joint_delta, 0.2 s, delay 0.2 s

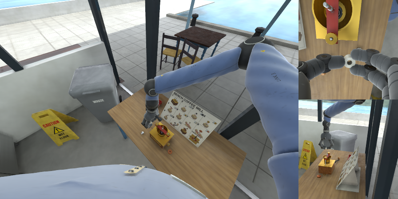R joints 91 5 -116 117 -66 -11 48, 502 120 202, 0 2 -100, -87 48 0, 8, tips 0 -17 158, 15 13 160, -15 14 160. Torso joints 895. Camera 131 20 946, 61 18 -77, 29 -96 0

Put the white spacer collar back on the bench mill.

R534580491580498504493492t500504498i500496498m500496498 T501
